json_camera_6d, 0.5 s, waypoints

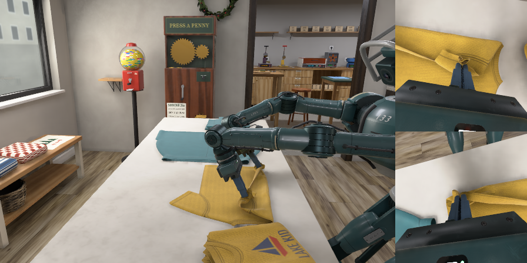R 248 134 1216, 55 81 18, -9 27 -96, 3. L 151 200 962, 44 89 12, -25 25 -93, 3. Base. Camera 1296, 0 -96 -27
{"right": {"position": [0.248, 0.134, 1.216], "rotation": [0.827, -0.515, -0.225, -0.090, 0.274, -0.958], "gripper": 0.003}, "left": {"position": [0.151, 0.200, 0.962], "rotation": [0.862, -0.377, -0.338, -0.255, 0.255, -0.933], "gripper": 0.003}, "base": [0.000, 0.000, 0.000]}

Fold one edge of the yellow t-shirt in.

{"right": {"position": [0.253, 0.134, 1.216], "rotation": [0.774, -0.587, -0.239, -0.088, 0.274, -0.958], "gripper": 0.000}, "left": {"position": [0.159, 0.200, 0.962], "rotation": [0.811, -0.459, -0.362, -0.268, 0.259, -0.928], "gripper": 0.000}, "base": [0.000, 0.000, 0.000]}
